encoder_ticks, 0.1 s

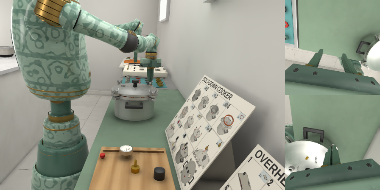R joints 71 -14 -75 53 96 -112 -5, 472 108 171, 0 0 -100, 96 27 0, 2. L joints 63 64 -58 113 122 -122 -100, 411 329 254, 0 0 -100, -13 -99 0, 60. Torso joints 414. Base. Camera 242 -1114 422, 15 95 -27, 99 -14 4
2851,1888,1196,2651,3141,773,1985,2,2767,2775,1384,3338,3431,659,909,60,414,0,0,2048

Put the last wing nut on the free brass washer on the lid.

2850,1887,1193,2649,3133,778,1990,40,2767,2774,1384,3337,3431,659,908,60,414,0,0,2048
